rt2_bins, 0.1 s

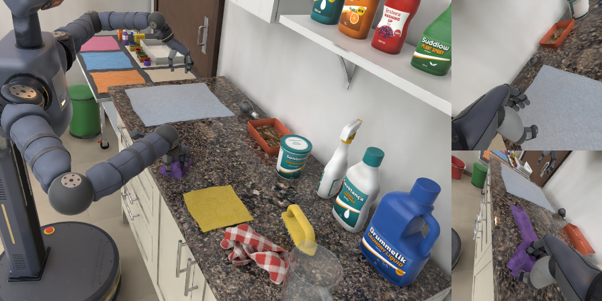R 478 -159 746, 1 2 -100, 33 94 3, 23, tips 15 28 124, 21 65 125, 4 65 125, -13 66 122, -27 68 110. L 517 397 866, 0 0 -100, -100 8 0, 45, tips 15 -17 124, 21 -76 125, 4 -77 125, -13 -77 122, -28 -78 109. Base. Camera 434 -1147 1509, 18 81 -56, 98 -13 12

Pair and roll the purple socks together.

0 128 127 128 139 124 128 193 128 128 128 128 128 128 128 128 128 128 128 128 128 128 128 128 128 128 128 128 128 137 128 128 128 128 128 128 128 128 128 128 128 128 128 128 128 128 128 128
